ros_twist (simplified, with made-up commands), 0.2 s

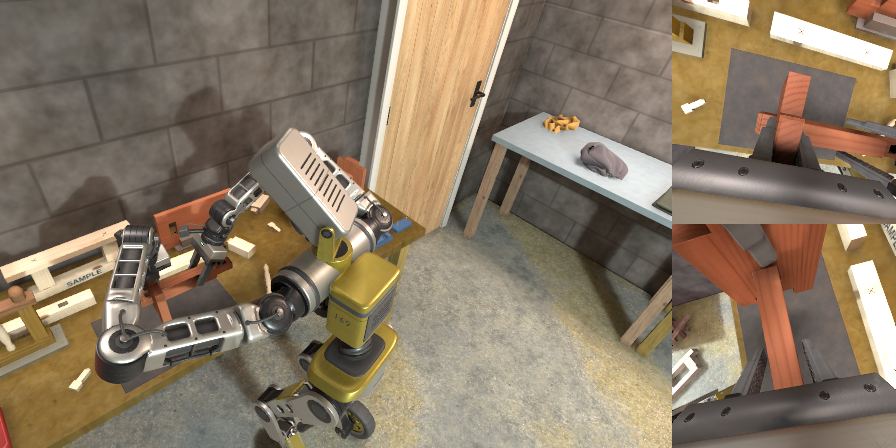R 384 166 164, 13 48 -87, 97 -26 0, 50. L 420 284 203, 24 -10 -97, -25 -97 4, 22. Base. Camera -378 658 1084, 41 -65 -63, -80 -59 8

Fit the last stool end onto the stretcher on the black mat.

right_twist: {linear: {x: -0.014, y: -0.085, z: 0.128}, angular: {x: 0.00, y: 0.00, z: 0.00}}
right_gripper: {position: 0.050}
left_twist: {linear: {x: 0.000, y: 0.000, z: 0.000}, angular: {x: 0.00, y: 0.00, z: 0.00}}
left_gripper: {position: 0.000}
cmd_vel: {linear: {x: 0.000, y: 0.000}, angular: {z: 0.00}}
